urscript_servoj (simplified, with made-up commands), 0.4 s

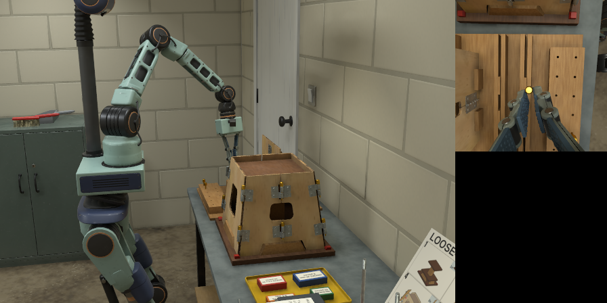R joints -61 39 -37 106 18 44 89, 459 214 189, 8 -16 -98, -95 -31 -3, 11. Torso joints 406. Base. Camera 121 -1736 742, 15 96 -25, 99 -16 -2
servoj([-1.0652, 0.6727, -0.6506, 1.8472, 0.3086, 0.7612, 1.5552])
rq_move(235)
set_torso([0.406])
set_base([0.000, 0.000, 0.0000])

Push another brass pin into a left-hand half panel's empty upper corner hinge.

servoj([-0.8402, 0.7486, -0.7188, 1.5659, 0.3825, 1.0164, 1.6646])
rq_move(255)
